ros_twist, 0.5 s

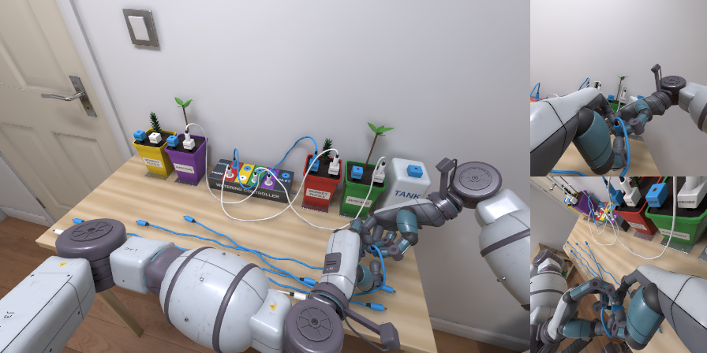R 679 -189 110, -86 38 -33, 50 59 -63, 0, tips 23 43 133, 33 68 135, 9 56 79. L 682 -186 113, 54 -64 -55, -84 -35 -42, 16, tips 25 -34 133, 25 -86 137, 8 -54 93. Base. Camera 334 -27 578, 74 18 -65, 25 -97 2

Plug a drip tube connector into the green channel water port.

right_twist: {linear: {x: 0.000, y: 0.000, z: 0.000}, angular: {x: 0.00, y: 0.00, z: 0.00}}
right_gripper: {position: 0.000}
right_thumb: {thumb_x: 0.000, thumb_y: 0.000, thumb_z: 0.000}
right_index: {index_x: 0.000, index_y: 0.000, index_z: 0.000}
right_middle: {middle_x: 0.000, middle_y: 0.000, middle_z: 0.000}
left_twist: {linear: {x: -0.011, y: 0.019, z: 0.009}, angular: {x: 0.00, y: 0.00, z: 0.00}}
left_gripper: {position: 0.012}
left_thumb: {thumb_x: 0.000, thumb_y: 0.000, thumb_z: 0.000}
left_index: {index_x: 0.002, index_y: 0.008, index_z: -0.003}
left_middle: {middle_x: 0.000, middle_y: 0.000, middle_z: 0.000}
cmd_vel: {linear: {x: 0.000, y: 0.000}, angular: {z: 0.000}}
